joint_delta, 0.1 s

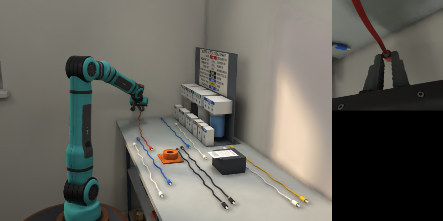R joints -48 0 114 27 22 -35, 516 568 90, 34 64 -69, -88 47 1, 13. Camera -33 -1621 623, 30 92 -24, 95 -31 0

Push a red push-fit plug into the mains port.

R491511482237472834487
